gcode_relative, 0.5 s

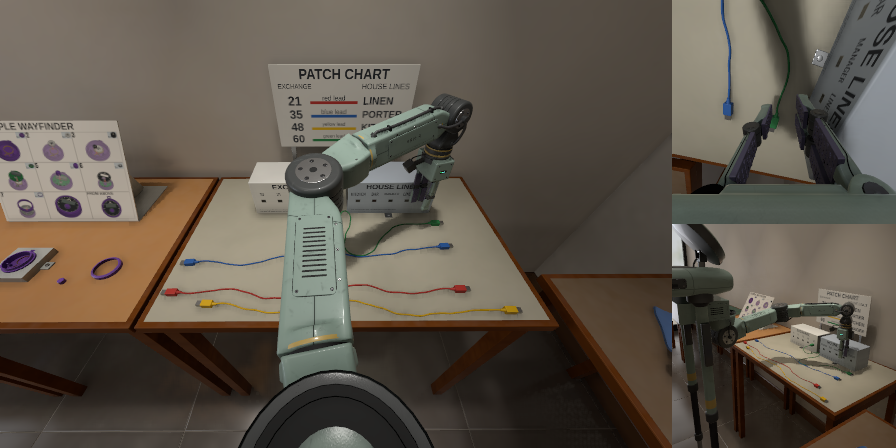R 796 -250 98, -1 1 -100, 95 30 0, 30. Base. Head 0 45. Camera 237 0 551, 71 0 -70, 0 -100 0

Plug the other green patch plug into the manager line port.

G91 G1 X-1.8 Y-49.6 Z-43.4 A0.0 B0.3 C-13.8 S30.0
